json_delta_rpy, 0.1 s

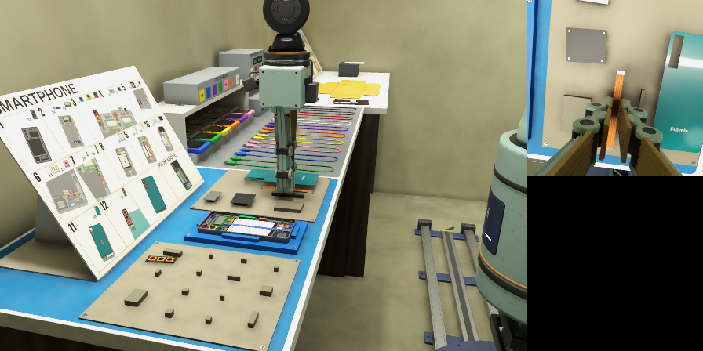R 563 105 841, 0 0 -100, 1 -100 0, 9. Camera 363 976 1181, 26 -90 -35, -96 -27 -1

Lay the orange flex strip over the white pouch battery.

{"arm": {"position": {"x": 2.3, "y": 14.4, "z": 5.5}}}
